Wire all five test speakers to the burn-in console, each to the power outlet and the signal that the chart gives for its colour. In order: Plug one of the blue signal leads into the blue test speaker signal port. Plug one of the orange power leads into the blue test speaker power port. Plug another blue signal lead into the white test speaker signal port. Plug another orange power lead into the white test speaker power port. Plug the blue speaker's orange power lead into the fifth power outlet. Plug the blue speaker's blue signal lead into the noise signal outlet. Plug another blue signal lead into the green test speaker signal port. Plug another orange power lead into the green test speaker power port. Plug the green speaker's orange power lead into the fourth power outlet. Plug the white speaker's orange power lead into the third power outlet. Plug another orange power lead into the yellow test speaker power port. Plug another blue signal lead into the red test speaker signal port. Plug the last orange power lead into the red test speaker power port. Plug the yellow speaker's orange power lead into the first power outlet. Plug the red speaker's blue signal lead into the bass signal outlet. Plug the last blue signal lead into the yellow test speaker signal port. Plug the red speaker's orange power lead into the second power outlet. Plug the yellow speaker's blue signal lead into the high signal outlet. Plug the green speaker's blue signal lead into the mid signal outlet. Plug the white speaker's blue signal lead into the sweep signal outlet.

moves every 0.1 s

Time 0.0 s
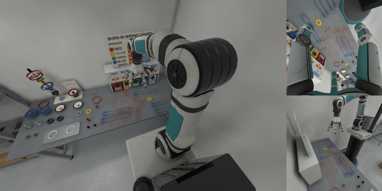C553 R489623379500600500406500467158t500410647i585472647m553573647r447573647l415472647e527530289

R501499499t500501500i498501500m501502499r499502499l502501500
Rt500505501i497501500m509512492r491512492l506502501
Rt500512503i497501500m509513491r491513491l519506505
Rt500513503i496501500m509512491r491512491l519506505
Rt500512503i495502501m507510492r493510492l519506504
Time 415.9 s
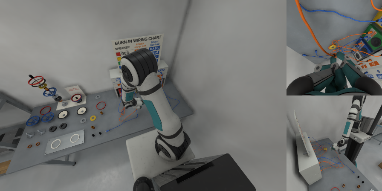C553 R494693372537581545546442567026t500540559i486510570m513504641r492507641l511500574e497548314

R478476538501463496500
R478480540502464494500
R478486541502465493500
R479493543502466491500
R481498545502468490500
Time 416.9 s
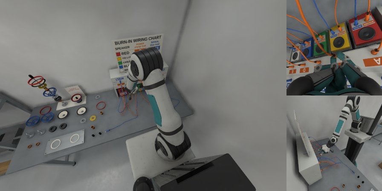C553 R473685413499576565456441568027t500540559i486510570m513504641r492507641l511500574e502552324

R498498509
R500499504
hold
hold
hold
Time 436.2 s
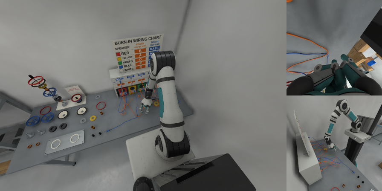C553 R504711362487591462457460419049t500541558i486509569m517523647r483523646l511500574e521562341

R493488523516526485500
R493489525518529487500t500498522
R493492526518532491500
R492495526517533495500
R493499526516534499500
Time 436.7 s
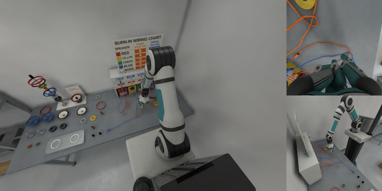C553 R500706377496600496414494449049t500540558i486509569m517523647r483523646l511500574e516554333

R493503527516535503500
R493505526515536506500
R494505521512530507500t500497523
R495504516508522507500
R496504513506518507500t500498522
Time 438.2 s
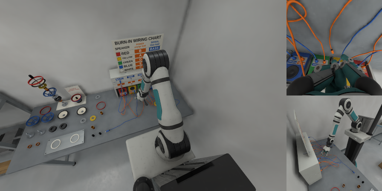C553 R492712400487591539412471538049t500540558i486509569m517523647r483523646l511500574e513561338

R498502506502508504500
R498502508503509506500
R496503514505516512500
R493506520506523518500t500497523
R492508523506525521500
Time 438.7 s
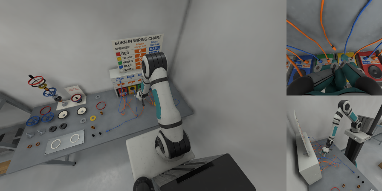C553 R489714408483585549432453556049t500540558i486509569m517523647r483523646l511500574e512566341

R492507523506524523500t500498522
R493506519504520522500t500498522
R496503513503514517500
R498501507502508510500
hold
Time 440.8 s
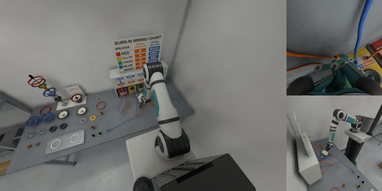C553 R489729414472574561468433567050t500541558i486509569m517523647r484525647l511500574e513583352

Rm492489497r506489497
Rm492489496r507488497
Rm491487493r508487494
R501500499m490486491r508488494
Rm489487490r510488492
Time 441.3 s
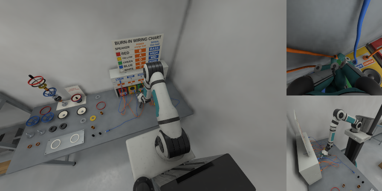C553 R489728415472574561469433567032t500540558i486509569m511512644r489512644l511500574e513583352

Rr509491493
Rm490492492r509494494
Rm490494494r509495495
Rr509496496
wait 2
R501500497
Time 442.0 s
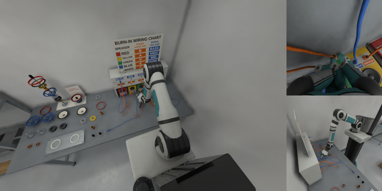C553 R489728415472574561469433567030t500540558i486509569m511510643r489510643l511500574e513583352

R501496497
R501488497
R500478497500500499500
R498468494501501497500
R495460490501502495500
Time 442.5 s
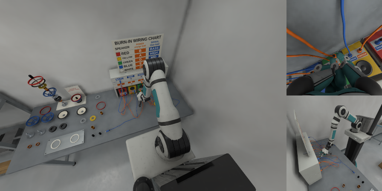C553 R489718412475575561467434567028t500541558i486509569m511507642r489507642l511500574e513575347

R490454488501504494500
R485452489502505493500
R480452492502505494500
R476453496502504496500
R476460502501504498500
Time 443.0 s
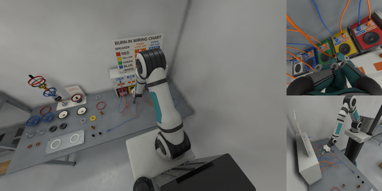C553 R479693409486574565466434567028t500540558i486509569m511507642r489507642l511500574e507555330

R479469507
R485480512500502500500
R491490514
R494496512
R497498509
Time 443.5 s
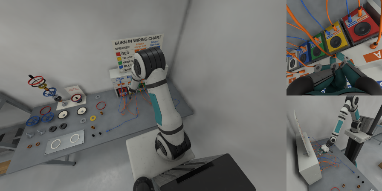C553 R472686415489575566468435569028t500540558i486509569m511507642r489507642l511500574e505552326

hold
hold
hold
R501498502501501502500
R500497505501503504500
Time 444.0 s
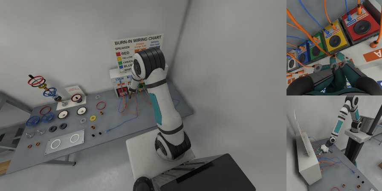C553 R472686416488574566470434568028t500541558i486509569m511507642r489507642l511500574e505553326

R499496507501504504500
R499496507501503504500
R499498506
R499499506
R499498506
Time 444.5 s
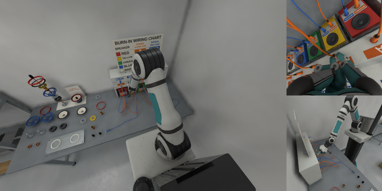C553 R470685420487573567475432569028t500540558i486509569m511507642r489507642l511500574e505554328

R499498506
hold
R501498502
hold
hold
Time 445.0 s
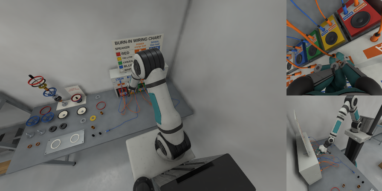C553 R470685421487573567475432569027t500540558i486509569m511505641r489505641l511500574e505555328

R501499501
hold
hold
R501499502
R500499503
R500498504
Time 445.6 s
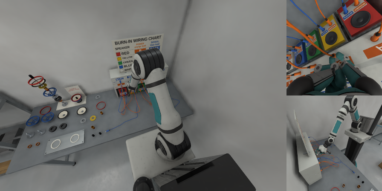C553 R470685422487573567475432569026t500541558i486509569m511504641r489504641l511500574e505555329

R500498504
hold
hold
R502500500
R503500497
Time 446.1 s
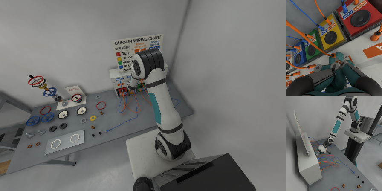C553 R470685423487573567475432569026t500540558i486509569m511503640r489503640l511500574e505555329

hold
hold
hold
hold
Rm505507500r495507500
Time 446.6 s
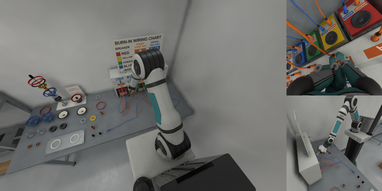C553 R470685422487573567475432569027t500541558i486509569m511505641r489505641l511500574e505555328

Rm504508500r496507500
Rr497508500
Rm504509501r496509501
Rm500505504r500505504
Rt500498522m496501503r503501503
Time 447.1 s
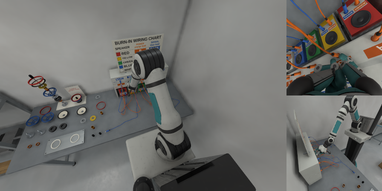C553 R470685422487573567475432569040t500540558i486509569m515516643r485516643l511500573e505555328

Rm494497501r505497501
Rm496498502r504498502
Rm499500502r502500503
Rm500501503
hold
hold
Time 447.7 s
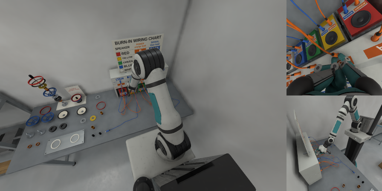C553 R470685422487573567475432569035t500540557i486509569m511515647r489515647l511500573e505555328

R503500496500500501500
R504501492
R505501489501499502500
R505501488500498503500m499500499
R505501488500498504500
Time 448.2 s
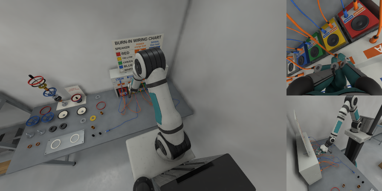C553 R472686417483572567476431568035t500541558i486509569m511515647r489515647l511500574e506554328

R504502489500498504500
R503502494t500497523
R501502500
R500501504t500498522
R499499504
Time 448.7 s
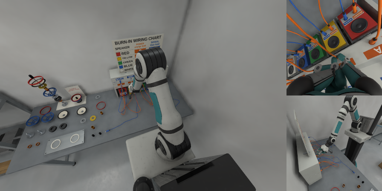C553 R472687416481572567477430568034t500540558i486509569m510514646r489514647l511500574e507554328

R500498503
Rm500501501r500502500
Rm500501502r501505500
Rm500502503r501508501
Rm494494499r508495499
Rm491491495r509492497
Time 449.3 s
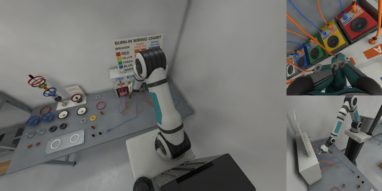C553 R472687417481572567477430568035t500540558i486509569m511513647r489516646l511500573e507554328

Rr509490496
R501500499499500500500m493497497r508494495
Rm493499498r508497496
Rm496500499r505502499
hold
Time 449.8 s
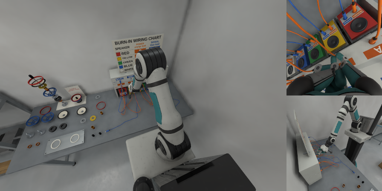C553 R472687417481572567477431568028t500541558i486509569m509509646r491509645l511500574e507554328

hold
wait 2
R501498502
R500496504
R499495507
R499494508
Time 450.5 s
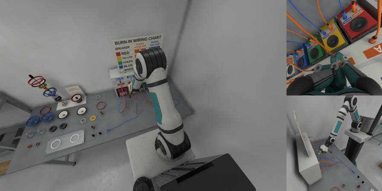C553 R471686418481572566477431569025t500541557i486509569m509506645r492506644l511500574e507554329

R498494509
R498494510m496505501r504507502
R498495510m496507502r503509503
R499495510m497509503r503511504
R499495509m497510504r502512505
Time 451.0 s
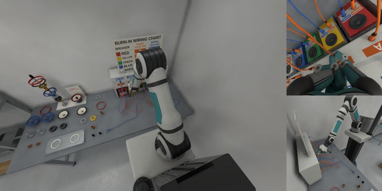C553 R471685421481573566477431569023t500540557i486509569m510501643r491502642l511500573e507554329

hold
R499498506
R499499506
hold
hold
R500500504
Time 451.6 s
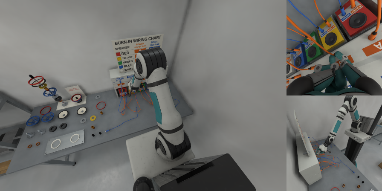C553 R470685421481573566477431569023t500540557i486509569m510502643r491502642l511500573e507554329

R500500502
R501501500
R502501498
R502501497
R502500497
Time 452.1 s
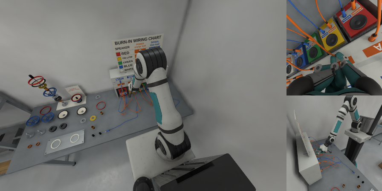C553 R471685419481572566477431569027t500541557i486509569m510508646r491508645l511500573e507554328

Rm496503500r503505501
Rm496500499r504503500
R501499500r504502500
hold
Rm505507500r495507500
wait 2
